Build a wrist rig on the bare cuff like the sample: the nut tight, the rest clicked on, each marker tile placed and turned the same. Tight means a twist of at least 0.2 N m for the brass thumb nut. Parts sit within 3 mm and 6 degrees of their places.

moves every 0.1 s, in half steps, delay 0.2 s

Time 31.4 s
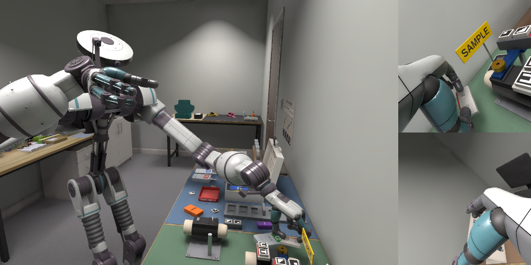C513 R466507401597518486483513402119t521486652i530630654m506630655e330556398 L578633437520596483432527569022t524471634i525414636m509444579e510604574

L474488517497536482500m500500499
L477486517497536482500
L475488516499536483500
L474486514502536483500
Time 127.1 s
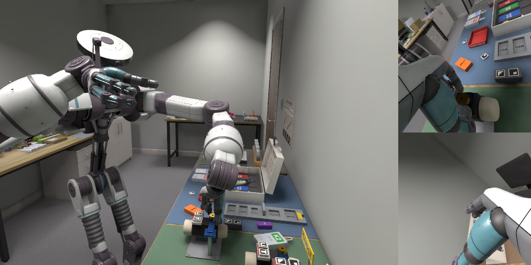C513 R466507401597518486483513402119t521486652i530630654m506630655e330556398 L512629462500600501539501408020t525470633i525414635m509445587e520543539

L500500500499476499500m500500504
L501500499499436499500m500500502e515518529
L501502499500404500500
L504500498499392501500e531522565
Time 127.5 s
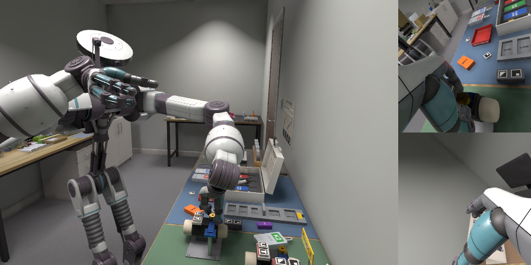C513 R466507401597518486483513402119t521486652i530630654m506630655e330556398 L512629461502600500556499417019t524470633i525415635m509446592e521544541

L504500498499390501500
L504498498499390501500e538508595
L503500500497390503500
L504498501496390502500e536498617
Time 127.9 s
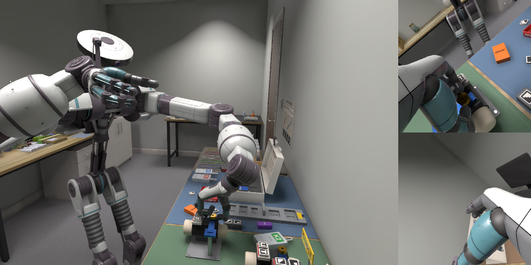C513 R466507401597518486483513402119t521486652i530630654m506630655e330556398 L513630461502600502598498480019t524470633i525415635m509446592e527548556

L504500501496392502500
L504498501496394502500e525478610
L502502504496402502500
L501498501494418500500e514458571
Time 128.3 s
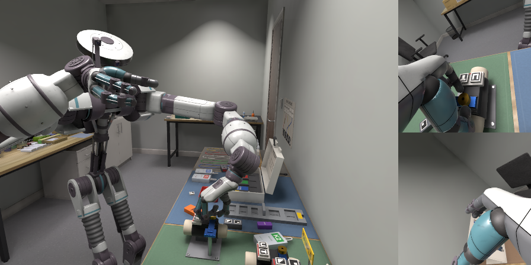C513 R466507401597518486484513402119t521486652i530630654m506630655e330556398 L513630461502600503584497554019t524470633i525415635m509446592e534546577

L501496501494432500500
L501498501496438502500e506440529
L499502501497442500500
L499500501497448500500
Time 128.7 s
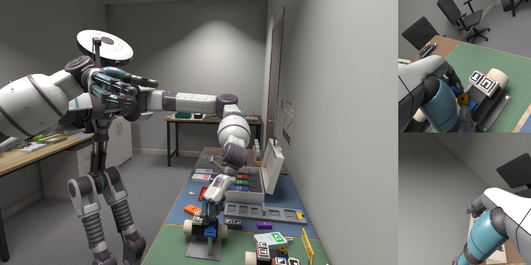C513 R466507401597518486483513402119t521486652i530630654m506630655e330556398 L514630461501600502546498589019t524470633i525415635m509446592e536535587

L499498501497454500500e499458504
L499500504500456500500e501498514
L500500503500454500500e503528521
L502500504499448499500
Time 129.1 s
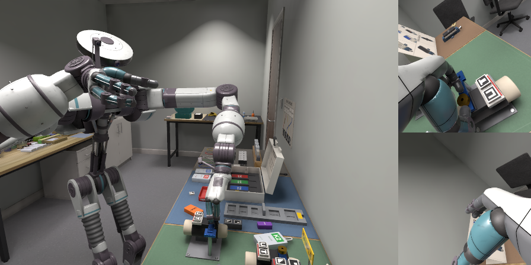C513 R466507401597518486483513402119t521486652i530630654m506630655e330556398 L514629461500600501512499599019t524470633i525415635m509446592e536527588

L501498501499444499500
L501500501500444497500
L501500501500436497500
L500500503500420497500e496542475
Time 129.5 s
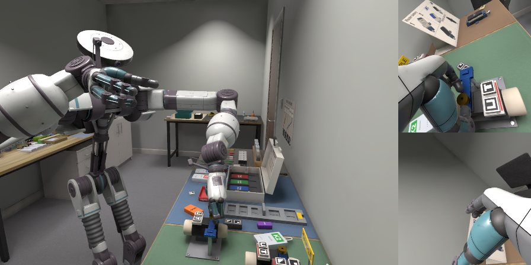C513 R466507401597518486483513402119t521486652i530630654m506630655e330556398 L514630462500600501474499597019t524470633i525415635m509446592e536535592

L497500503500408497500
L499500501501400499500e490536427
L497502503503394497500
L497500500503390497500e478538395
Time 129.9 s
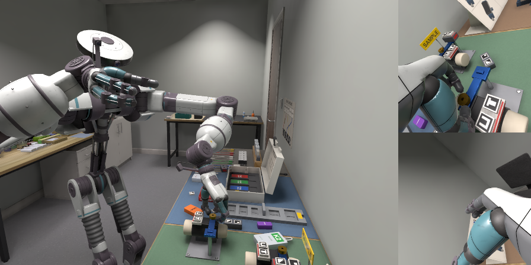C513 R466507401597518486483513402119t521486652i530630654m506630655e330556398 L514629462499600500422499563019t524470633i525415635m509446592e535544584

L494502500504390498500t500498500i500502500
L494502500504392498500t500495500i501505500e465532392
L493502502505404497500e466524406
L494498500505442497500t500498500i500505500
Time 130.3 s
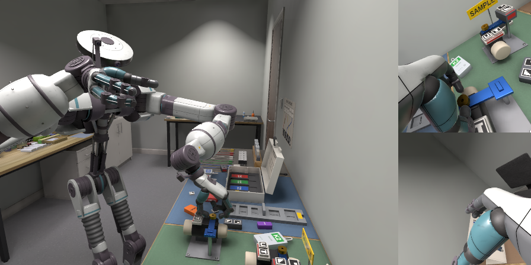C513 R466507401597519486483513402119t521486652i530630654m506630655e331556398 L514630463499600498401499490016t524468633i526417635m509446592e530553565

Lt500502500i500505500
Lt500503500i500505500
L501500501503514500500t500501500i500501500
L500500500503552500500t500496499i500502499m500500499e518470534
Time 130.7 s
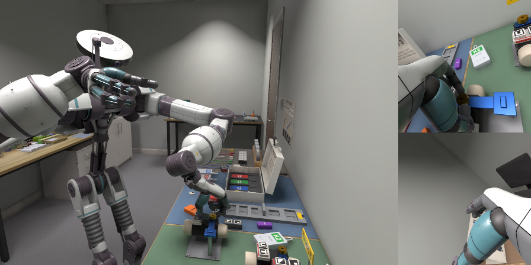C513 R466507401597518486483513402119t521486652i530630654m506630655e330556398 L513629463501600500406501465013t524468633i526423635m509446592e527554558

L501500499500588500500t501493498i501505497m500501496
L503498500500606500500t501492497i501507496e534450591
L504498501499610501500t501492498i502508497m500500496e530452599
L503498500499610501500m500500496
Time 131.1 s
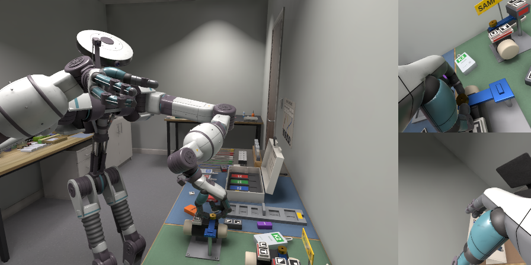C513 R466507401597518486483513402119t521486652i530630654m506630655e330556398 L514630462501600501401501516009t524465633i526423634m509446589e532547569

L501498499497608503500m500500496e519464599
L501498499497604503500m500500496
L501498499497596503500m500500496e508458563
L501498499497582503500
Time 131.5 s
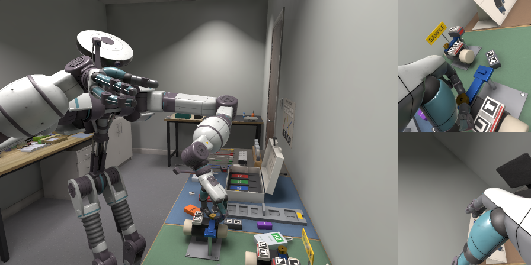C513 R466507401597518486483513402119t521486652i530630654m506630655e330556398 L514630462502600502440499580009t524464633i527423635m509446584e536539586

L501498499497568503500t501493497m500499497
L501500499499560504500e500454500
L501498499499556504500
L500498497499552504500m500499498
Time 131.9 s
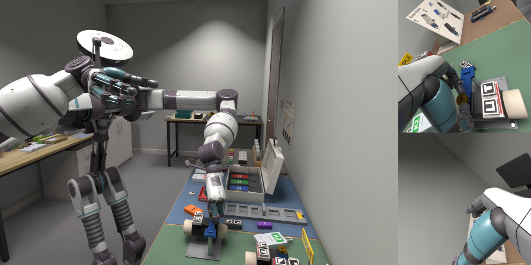C513 R466507401597518486483513402119t521486652i530630654m506630655e330556398 L514630462502600501488499599009t524464633i527423635m509445580e536530590

L501498499499548501500
L501498499499546501500e499500492
L501498499499544501500
L500498497501548501500
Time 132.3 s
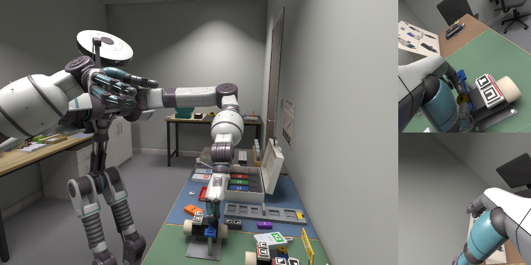C513 R466507401597518486483513402119t521486652i530630654m506630655e330556398 L514630461501600501523499597010t525464633i527423635m509444578e536526587

L499498499501556501500e500568494
L499498499500564503500
L500498497500568503500e494558468
L499500499501580501500
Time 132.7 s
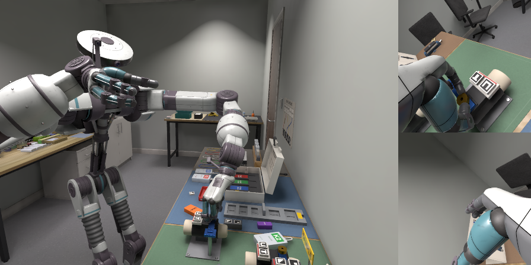C513 R466507401597518486483513402119t521486652i530630654m506630655e330556398 L514630461501600500558499581010t525464633i527423635m509444578e536538586

L497498497501594501500e482538417
L497500497501606501500
L497498497503610500500e470512386
L496500499503610500500
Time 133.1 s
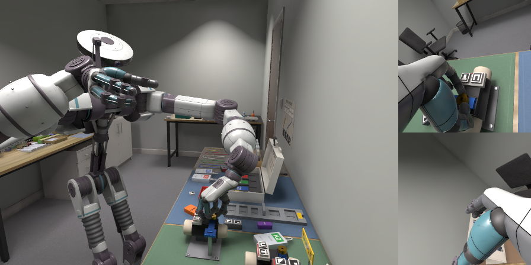C513 R466507401597518486483513402119t521486652i530630654m506630655e330556398 L513630461501600499595499530010t525464633i527423635m509444578e532546572

L496498499503608500500e462492386
L496498502504610498500
L496498502503610497500e462478405
L496500502503610497500
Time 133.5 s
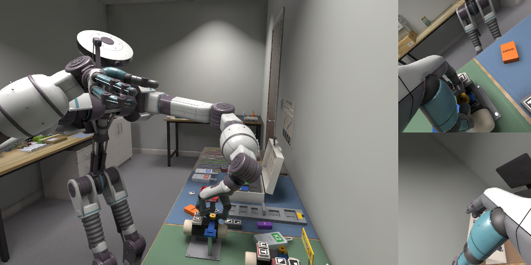C513 R466507401597518486483513402119t521486652i530630654m506630655e330556398 L513629461500600499589500455010t525464633i527423635m509444578e526546551

L499498501503604497500e471472437
L499498501504570498500
L497498500503530497500
L499500499503508497500
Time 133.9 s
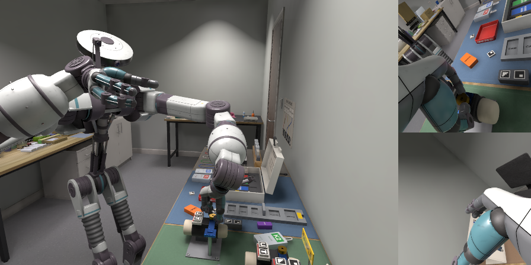C513 R466507401597518486483513402119t521486652i530630654m506630655e330556398 L512629462500600500542500409010t525464633i527423635m509444578e520542540

hold
L499498499
Lt500495498i500507497
Lt500498499i500503499
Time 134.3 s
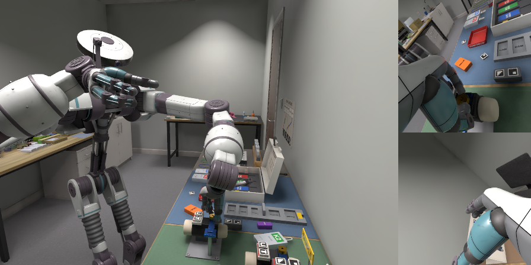C513 R466507401597518486483513402119t521486652i530630654m506630655e330556398 L512629462501600501538500408011t525464633i527422636m509444578e520542539

Lt500501500i501500500
Li501499500
Lt500501500
Lt500501500i500499500
Lt500503500i499498500
Lt500507500i499492499m500501504
Lt499504500i498493499m500502508
Lt499501500i499496500m500502509
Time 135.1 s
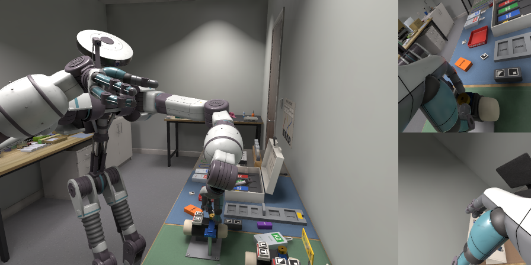C513 R466507401597518486483513402119t521486652i530630654m506630655e330556398 L512629462501600501538500408015t525467633i527420636m509444578e520542539

Lm500500508
Lt500499500m500499506
L500500500500494500500m500499504
L500500500500460500500
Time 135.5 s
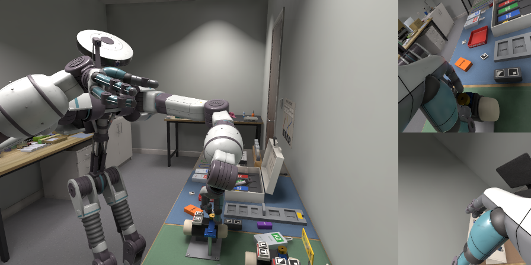C513 R466507401597518486483513402119t521486652i530630654m506630655e330556398 L512629462501600501538500408019t524470633i526414635m509446589e520542539

L501500499500420500500e519520536
L503500497499398501500m500500501
L505500497499392501500e534516573
L504498498499390501500
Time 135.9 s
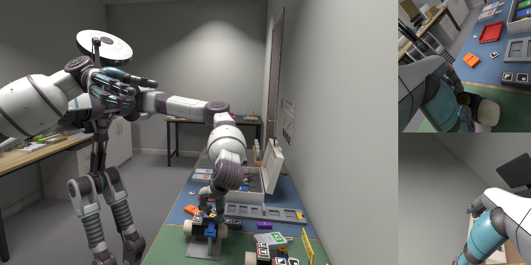C513 R466507401597518486483513402119t521486652i530630654m506630655e330556398 L512629461501600501569500428020t524470633i526414635m509446592e523545545

L504498498497390500500e537506603
L503500500496390502500
L504498498496390502500e534492616
L503502500496392502500
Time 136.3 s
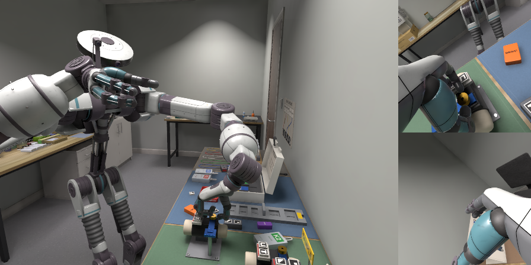C513 R466507401597518486484513402119t521486652i530630654m506630655e330555398 L513629461502600502600498497019t524470633i526415635m509446593e530546563

L506498500494396500500i499500500e523468603
L501500501496408502500
L501496501496424502500
L499498501494434500500e508446539
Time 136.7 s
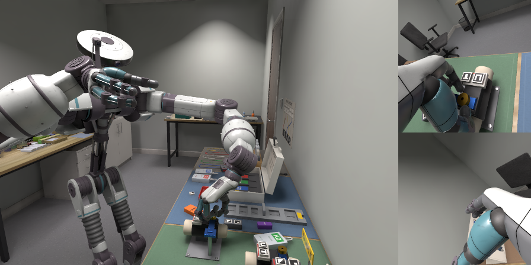C513 R466507401597518486484513402119t521486652i530630654m506630655e330555398 L514630461501600502575497566019t524470633i525414635m509446593e535540582

L501498501496440499500
L500498500497448500500
L499498501497454500500
L497500503499458499500e495448493
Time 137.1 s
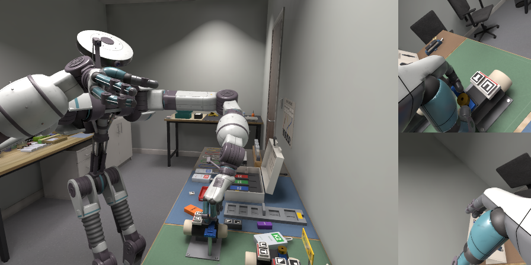C513 R466507401597518486483513402119t521486652i530630654m506630655e330556398 L514630461501600502537498593019t524469633i525414635m509446593e536528587

L497498503499460499500e499482504
L499500501500456500500e504532522
L501502501500448500500e507578538
L504500501499442499500e503588532
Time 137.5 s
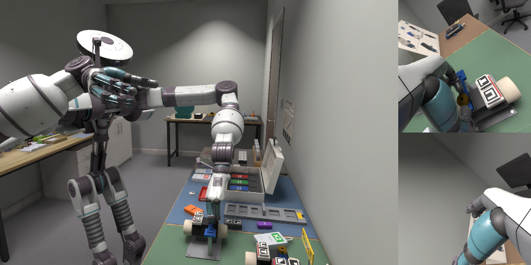C513 R466507401597518486483513402119t521486652i530630654m506630655e330556398 L514629461500600501507499600019t524469633i525414635m509446593e536525588

L504498504499436499500
L500498503500426497500
L499498501500414497500e495546469
L497500500500404497500
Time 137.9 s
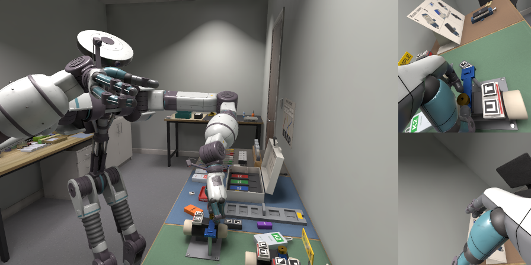C513 R466507401597519486483513402119t521486652i530630654m506630655e330556398 L515630462499600501465499594019t524469633i525414635m509446593e536540592

L499502501501398499500e487536421
L497502503503394497500
L496500502503392497500e476522391
L493504502504390498500t500497500i501504500e472524387
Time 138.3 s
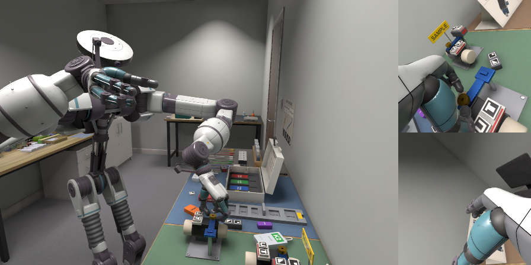C513 R466507401597518486483513402119t521486652i530630654m506630655e330556398 L514629462499600499413499550019t524469633i525414635m509446593e534548579

L496498499505390497500t500495500i501505500e468518389
L494500500507414498500i501505500e472504411
L494500500507456498500t500502500i500505500
Lt500503500i500505500
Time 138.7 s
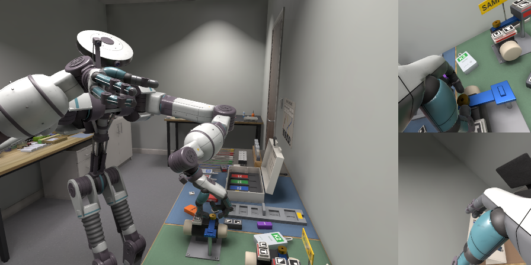C513 R466507401597519486483513402119t521486652i530630654m506630655e330556398 L514629462500600498403500476014t524467633i526418635m509446593e528552559

Li501505500
L501498501501524501500t500499499i500501499e508482512
L501500499500566500500t500495499i500503498m500500497
L501498499500596500500t501492498i501506497m500501496
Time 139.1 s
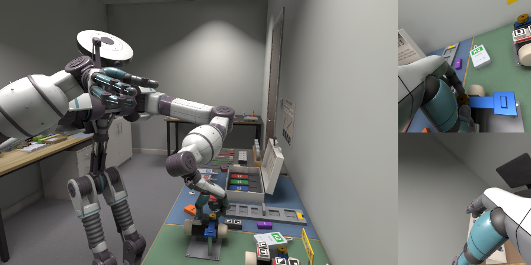C513 R466507401597518486483513402119t521486652i530630654m506630655e330556398 L513629463501600500406501466014t524469633i526423636m509446593e528550558

L501500501500608500500i501507497m500501496
L504498501499610501500t500493498i501508497m500500496
L504498501497610503500t500492498i502508497m500500496e522466605
L503498500497606503500i501509497m500500496
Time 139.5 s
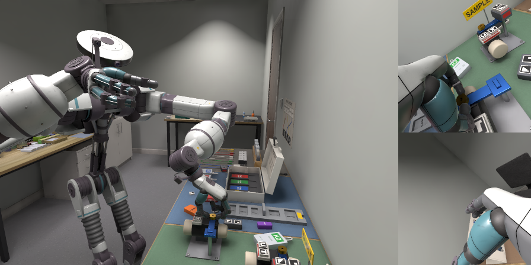C513 R466507401597518486483513402119t521486652i530630654m506630655e330556398 L514630462501600502405501532009t525465633i526424635m509446589e534543575

L503498500497600503500i501508497m500500496e510462576
L503500500497592503500m500500496
L503498500497578503500e503456530
L503500500497564503500m500499497
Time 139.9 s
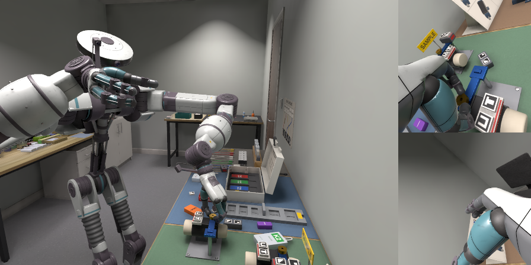C513 R466507401597518486483513402119t521486652i530630654m506630655e330556398 L514630462502600502451499587009t525464633i526424635m509446583e536535589

L503500500499558504500
L504498498499554504500
L504498498499550501500t499493497m500499499
L504498498499544501500e498486487
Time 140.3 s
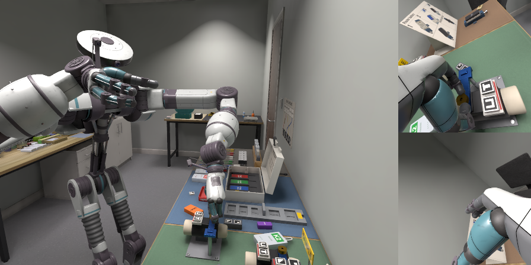C513 R466507401597518486483513402119t521486652i530630654m506630655e330556398 L514630462501600501496499600009t525464633i526424635m509445580e536526588

L504500498500542503500e499504492
L503500497500544503500
L503500497500550503500
L503498497500558503500e500572497
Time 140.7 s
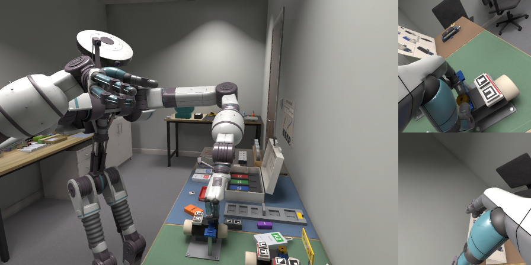C513 R466507401597518486483513402119t521486652i530630654m506630655e330556398 L514630461501600501528499596010t525464633i526424636m509444579e536527587

L503498497500562503500
L501500496500570500500e492554464
L500500497501584501500
L499500499501598501500e482538415
